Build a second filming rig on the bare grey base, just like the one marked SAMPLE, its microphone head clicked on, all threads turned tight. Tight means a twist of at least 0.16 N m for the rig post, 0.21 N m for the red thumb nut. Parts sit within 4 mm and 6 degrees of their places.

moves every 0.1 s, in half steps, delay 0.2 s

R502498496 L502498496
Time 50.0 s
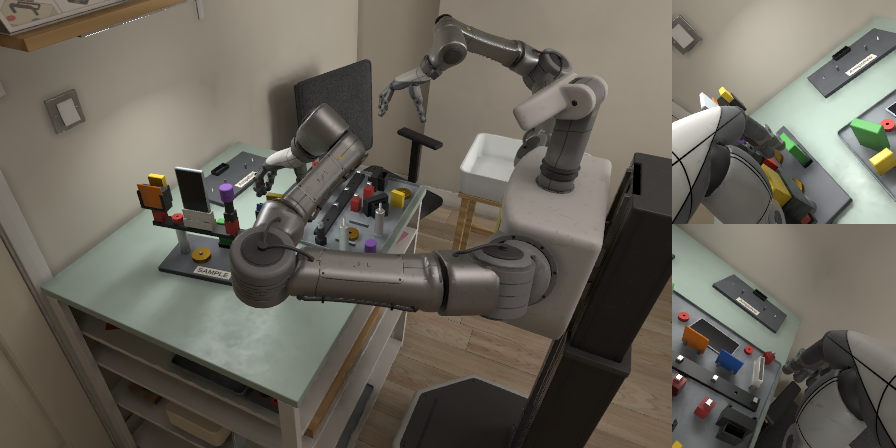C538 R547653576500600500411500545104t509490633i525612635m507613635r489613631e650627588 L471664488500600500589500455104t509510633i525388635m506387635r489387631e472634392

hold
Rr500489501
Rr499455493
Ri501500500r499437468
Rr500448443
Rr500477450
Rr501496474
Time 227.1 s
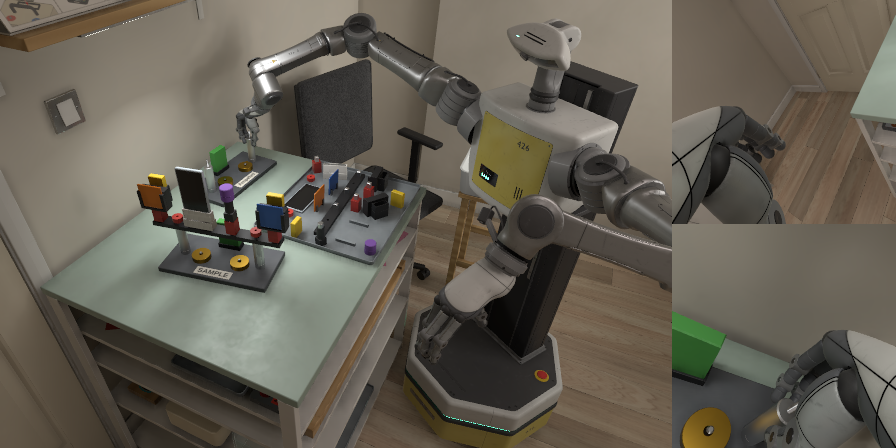C538 R426698621501600500419501559022t515531634i526569635m505569634r489547560e523616640 L549664385500600500586500551104t509510633i525388635m506387635r489387631e658631379

R501494503499426502500r500499501
R501496503498458504500t500498501i500501501m501501501r500498505
R502496501r500499506
R503496499499498502500i500502500m501501501r500499506
Rt500501501i500498500m501499501r500499507
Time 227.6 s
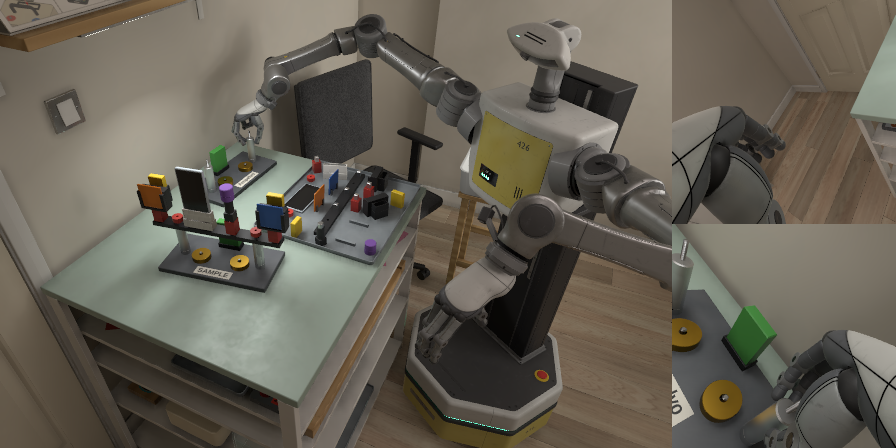C538 R426698621500600500400500503029t515528633i526572635m506573635r489545563e529618646 L549663385500600500586500551104t509510633i525388635m506387635r489387631e658631379

Rt501504500i500494500m501496500
Rt501508500i500491500m500492500
Rt501505500i500495500m500495500
Rt500499500m500495500
Rt501512497i499494498m500495498r500500499
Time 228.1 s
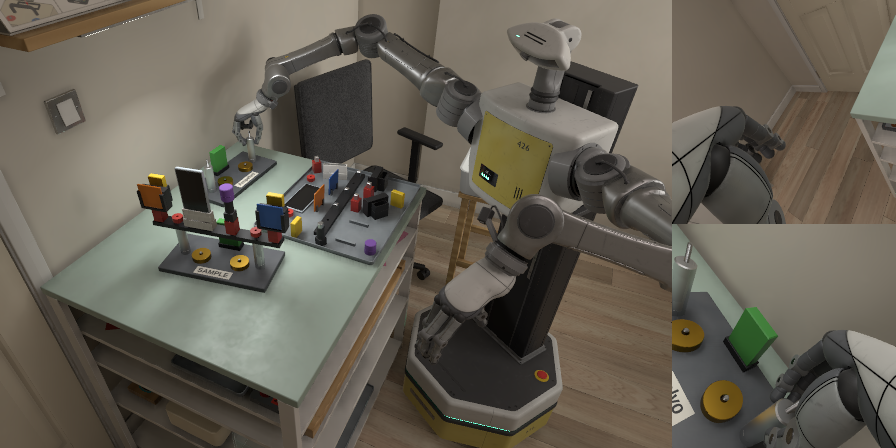C538 R426698621500600500400500503021t515531634i526567636m507568636r489544571e529618646 L549663385500600500586500551104t509510633i525388635m506387635r489387631e658631379

Rt503530489i497485495m499487494r500500497
Rt506544479i496478491m499480489
R503496499500506500500t506545477i496477490m499479489r500500497
R503496499500520500500t506545477i496476490m499479489r500500497
R501496498500534500500t506545477m497478489r500500497
R502496496500542500500t506544477i495477490r500501497
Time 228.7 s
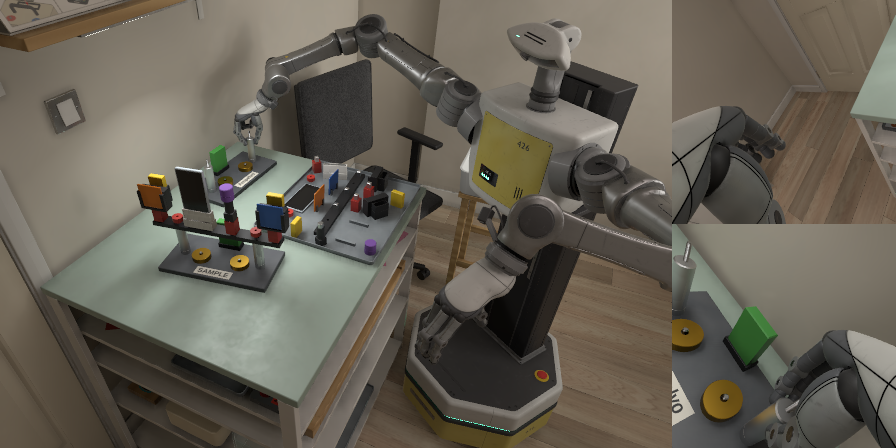C538 R426698621500600500400500506017t516533634i526565635m509566635r489544568e529618646 L549663386500600500586500551104t509510633i525388635m506387635r489387631e658631379

R502496496500544500500t506542479i495480491m494478489r500501497
R501496498500544500500t505539482i495481492m496480490r500501497
R502496496500544500500t505537484i495482493m495481491r500501497e472490471
R502496496500544500500t505535485i495484494m493482491r500501497
R503496499502546501500t505533486i496486494r500501498
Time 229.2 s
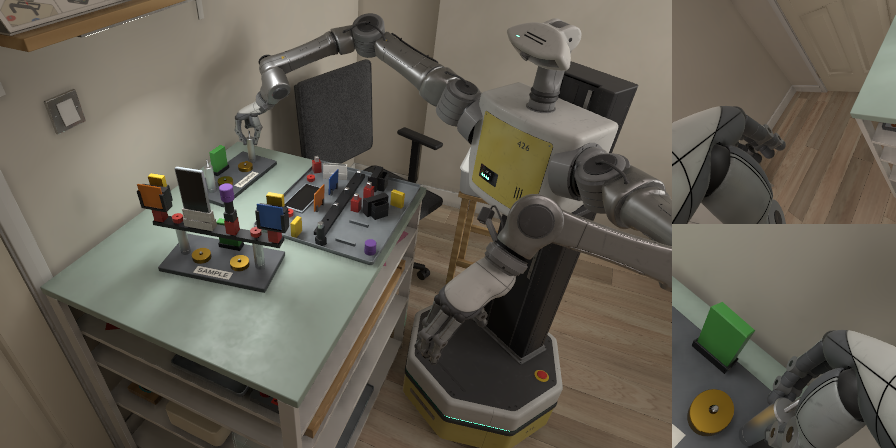C538 R426698621500600499409500542017t516532634i527564635m511567635r489545563e525616641 L549663386500600500586500551104t509510633i525388635m506387635r489387631e658631379

R504498502502546501500t505532487i497487495m498483492
R504496505501540498500t505534486i498487495m500481491
R506496506501524498500t506539482i497485494m500478489
Rt506539481i497485493m498477488
Rt505538482i497486494
